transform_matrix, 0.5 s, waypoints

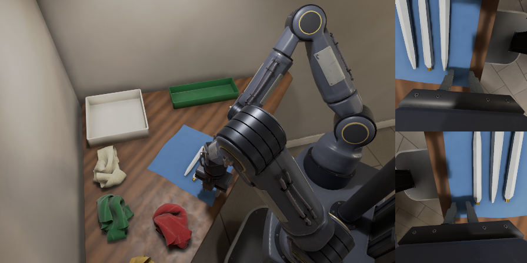R 370 -56 22, 0 1 -100, 100 0 0, 22. L 370 104 20, -1 0 -100, -100 -1 1, 36. Base. Camera 223 521 889, 28 -55 -78, -86 -50 4
right matrix: -0.001 1.000 -0.003 0.370 1.000 0.001 0.005 -0.056 0.005 -0.003 -1.000 0.022; gripper: 0.022
left matrix: 0.006 -1.000 -0.005 0.370 -1.000 -0.006 0.003 0.104 -0.003 0.005 -1.000 0.020; gripper: 0.036
base: 0.000 0.000 0.000

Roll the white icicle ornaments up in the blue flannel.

right matrix: 0.000 1.000 -0.003 0.370 1.000 0.000 0.004 -0.056 0.004 -0.003 -1.000 0.020; gripper: 0.036
left matrix: 0.006 -1.000 -0.005 0.370 -1.000 -0.006 0.003 0.104 -0.003 0.005 -1.000 0.019
base: 0.000 0.000 0.001
